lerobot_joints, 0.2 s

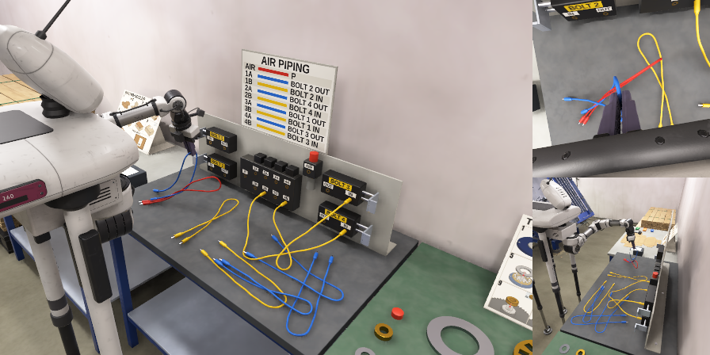R joints -83 103 72 103 -98 -89 -30, 715 237 1103, 30 4 -95, 13 -99 0, 5. Torso joints 649. Base. Camera -150 -853 1705, 69 57 -46, 65 -76 4
{"j1.pos": -82.6, "j2.pos": 102.8, "j3.pos": 72.2, "j4.pos": 102.8, "j5.pos": -98.0, "j6.pos": -89.0, "j7.pos": -30.5, "grip.pos": 4, "t1.pos": 649.0, "forward.pos": 0.0, "left.pos": 0.0, "turn_left.pos": 0.0}

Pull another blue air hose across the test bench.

{"j1.pos": -83.4, "j2.pos": 104.6, "j3.pos": 66.9, "j4.pos": 99.3, "j5.pos": -101.6, "j6.pos": -91.0, "j7.pos": -22.0, "grip.pos": 0, "t1.pos": 649.2, "forward.pos": -0.1, "left.pos": 0.0, "turn_left.pos": 0.0}
